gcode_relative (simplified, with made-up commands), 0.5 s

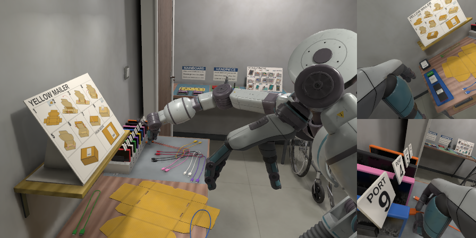R 880 -678 21, 26 -5 -96, -23 -97 -1, 0, tips 21 46 133, 27 72 137, 9 56 78. L 455 448 480, 0 0 -100, -100 0 0, 119, tips 21 14 152, 30 -130 154, 6 -130 154. Base. Camera 565 999 825, 7 -94 -35, -100 -8 2

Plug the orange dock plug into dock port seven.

T1 G91 G1 X3.9 Y0.3 Z0.5
T1 M100 (thumb) -1.0 1.4 -0.4
T1 M100 (index) -0.2 -1.1 -1.2
